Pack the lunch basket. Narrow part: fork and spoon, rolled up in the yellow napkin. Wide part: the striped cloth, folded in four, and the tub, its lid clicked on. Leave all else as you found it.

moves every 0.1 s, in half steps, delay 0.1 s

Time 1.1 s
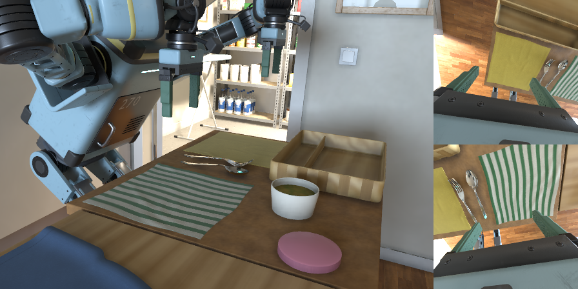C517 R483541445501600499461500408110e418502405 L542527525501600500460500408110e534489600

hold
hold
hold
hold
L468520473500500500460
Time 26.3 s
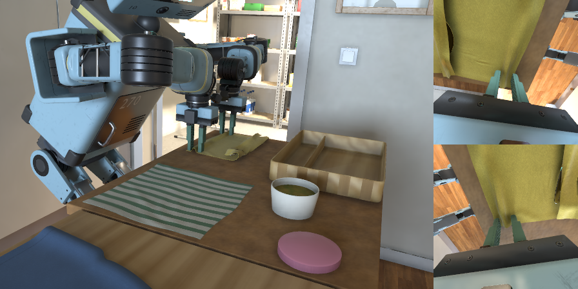C517 R489581500500600500590500456021e467515427 L513581549500600500410500543021e539515621

R512502492500500500493 L511504494500500500493
R509502495500500500494 L508504497500500500494
hold
hold
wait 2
R511474496 L511474494
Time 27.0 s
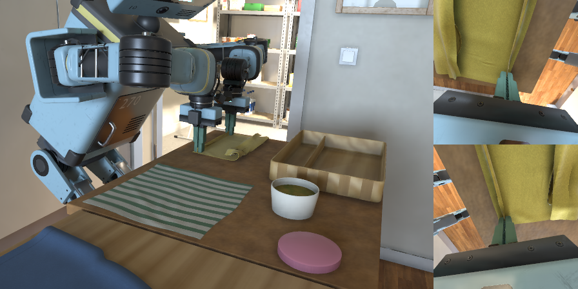C517 R492581499500600500590500457002e467515426 L515581548500600500410500543002e539515621

R522446490 L522446490
R531434485 L531436485
R537440482 L538442480e496468494
R548452476e495474502 L548452476e498474486
R556466473 L556464473e500484480
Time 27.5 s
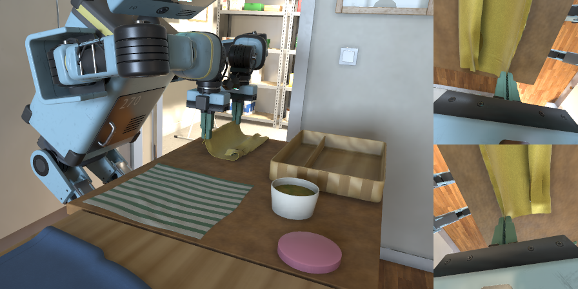C517 R498569496500600500590500457002e465510426 L522569545500600500410500543002e539510620

R561480471502500505500 L561482471502500505500e504496476
R562496469504500511500 L561496471504500511500
R561510471507500514500 L561510473507500514500
R556522473507500514500 L556520473507500514500
R547526478509500515500 L547528478509500515500
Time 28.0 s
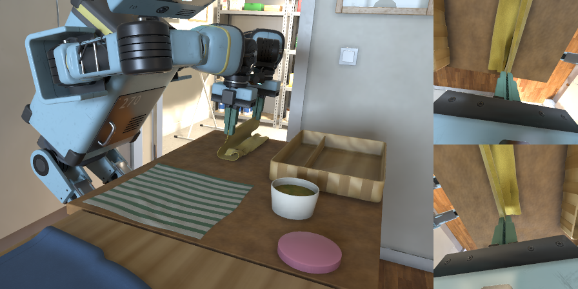C517 R513565488493600503590508457002e467510427 L537565538493600503410492543002e540509613

R537530482508500517500 L539532482509500515500
R530536487509500519500 L531536485510500518500
R525538489509500519500 L525536487509500519500
R519538491511500520500 L519538491510500522500e503526455
R515534491511500520514 L514536493510500522514e501522454
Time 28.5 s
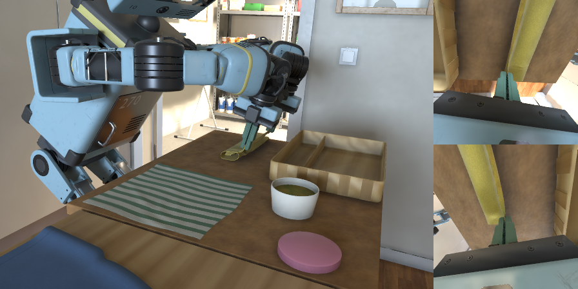C517 R523574484476596512587527458002e473518433 L547574533476597511413474542002e542516601

R509522495507500514500 L509522495507500514500e500518471
R507508499 L505506498e500506485
R503500499 L503500499
R505496498497500497540 L503496497499500497540
R517488492493500486540 L515490491493500486540
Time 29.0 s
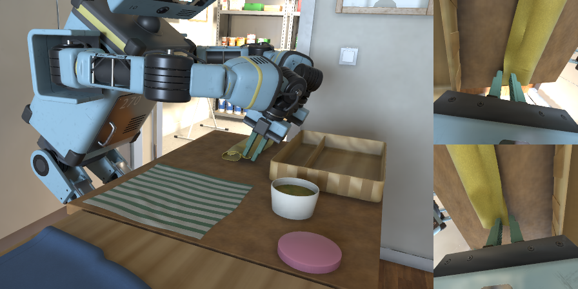C517 R526578482466593517584538460016e476523436 L550578532466593516417462540016e542520595

R525474489487500475530e490464489 L524474487486500472530
R507456494484500467500 L508456497483500466500
R480448506483500466540 L483448512483500466540
R446460517485500469540 L455458532485500469540
R424480523489500475500 L436478546489500475500e489474578
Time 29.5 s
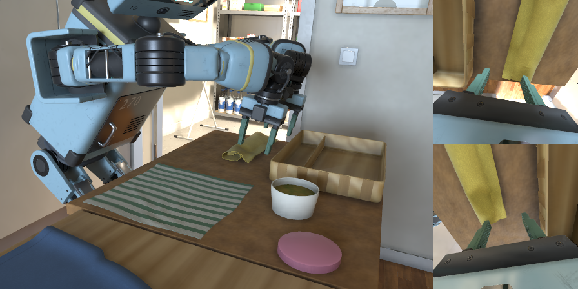C517 R527570481488599506589513457074e472514432 L551570531489599505411487543074e541513604

R445492515493500486500 L452492533493500486500e490480551
R478496505 L481498513e496494518
hold
hold
hold
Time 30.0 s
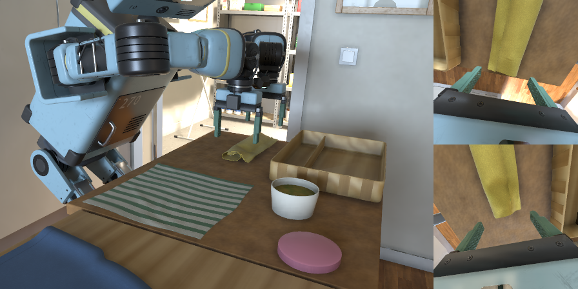C517 R516567484500600500590500457100e466510426 L542568538501600500410501543100e540509615

hold
R505536502500502500496 L507536499
R512570503 L512570497500502500500
R510574502e511530505 L510572498
R504550502500502500476e505520502 L504550500500502500474e503516493
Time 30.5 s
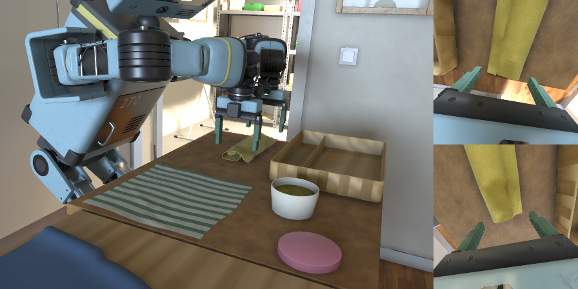C517 R517575485500600500590500456096e467514427 L543575537500600500410500544100e540513614

R497524501 L497524501e501506498
R497506501500500500466 L497506501500500500460
R497500501 L497502503500500500469
R497502501500500500490 L497502503500500500490
R497500501500500500490 L495500502500500500490
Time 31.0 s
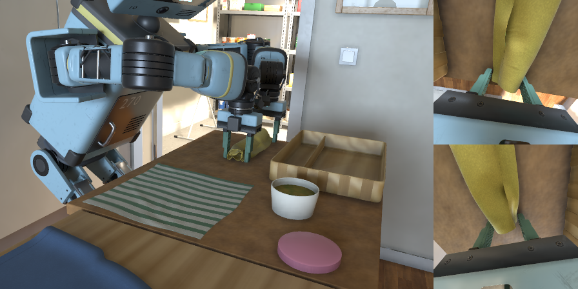C517 R518581485500600500589500455048e468517427 L544581537500600500411500545052e541516614

R497498501500500500490 L497500501500500500490
R497500501500500500490 L497500501500500500490
R497502501500500500490 L497502503500500500490
R499502502500500500490 L497502501500500500490
R500500500500500500490 L499502502501500503490
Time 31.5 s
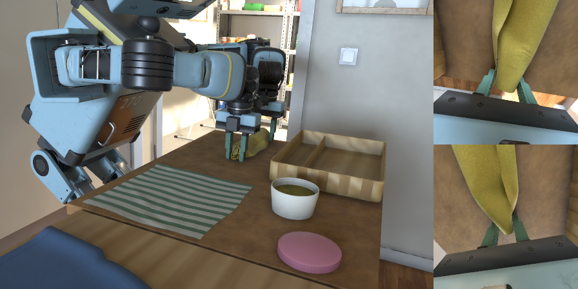C517 R517582485500600500589500455028e468517427 L543581538501600500411501545046e541516614

R500500500500500500490 L500502500499500502490
R500500500500500500491
R500500500500500500492 L497502501500500500490
R500500500500500500495 L497502501502500501490
L499502502502500501490
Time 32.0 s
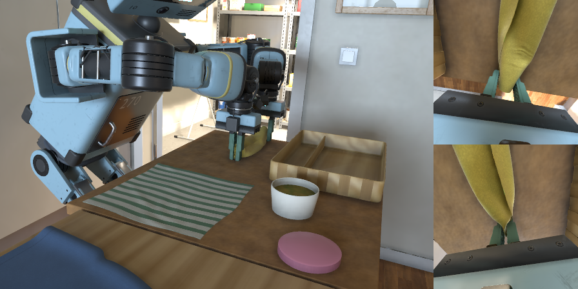C517 R517582486500600500589500455007e468517427 L543581538500600499411501545028e541516614

L500502500500498500490
L500502500500498500491
L499502502500500500492
L499502502500500500495
hold
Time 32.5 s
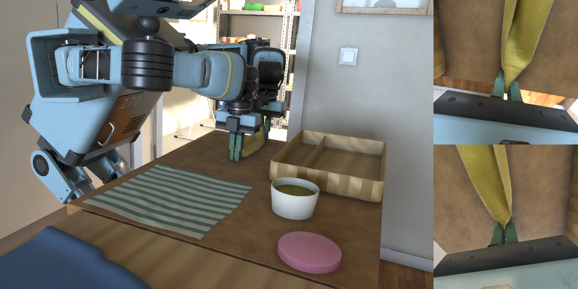C517 R517582485500600500589500455004e468517427 L543581538501600500410501544008e541516614

L500502500
R500494500 L500496500
R500468500 L500470500
R501438498 L503440499
R506424492e496480498 L508424493e496460494
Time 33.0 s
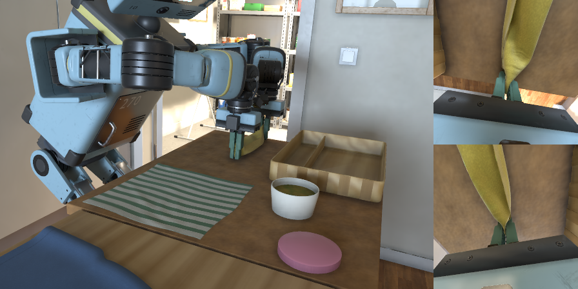C517 R517579485500600500589500455004e467516427 L542579538500600500410500544005e541515614

R515428482e491462500 L513428482e496460485
R526442466500498500500e491462500 L524440467
R537454453e492476499 L534454454502498501490
R543470445500498500500e495490498 L543466445
R546478442500498500500 L546476442500498500500
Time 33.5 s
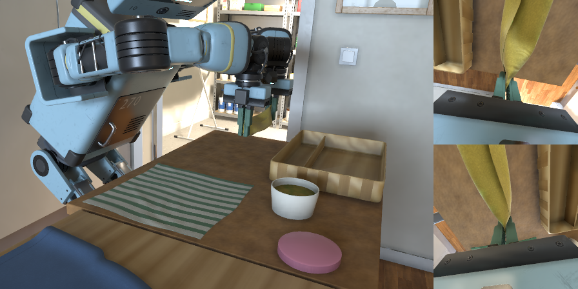C517 R522562479500600500590500456004e465508426 L547562532500600500410500544004e540507608

R550482443 L549484445
R554486448500498500500 L552488449498498499500
R563494454 L560494455
R566502460 L566500460
R568506465499500497500e536502538 L568506465
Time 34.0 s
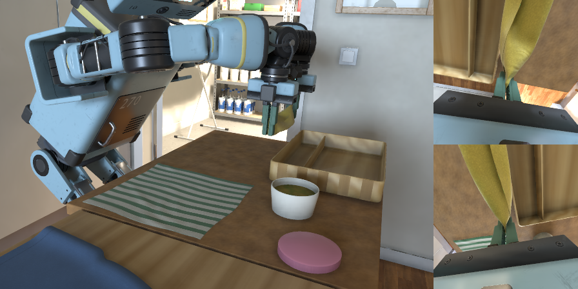C517 R536558465499600501591501458004e468508429 L561557517500600500409500542004e540507591

R565506468 L564506470e489506438
R541502481 L541504483
hold
R500500500 L500504500
L500500500
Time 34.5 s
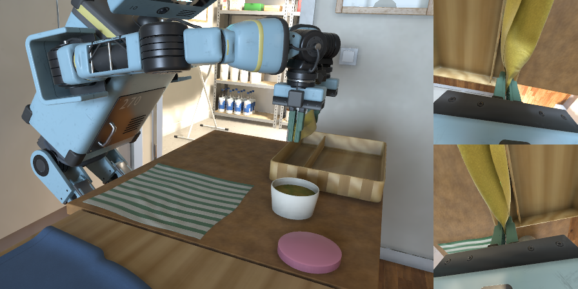C517 R549559458500600501591500458004e475509436 L573559511500600500409500542004e538509579

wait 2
R500500500
hold
R500504500 L500504500
R501524503 L501524503
R500546504 L502546505
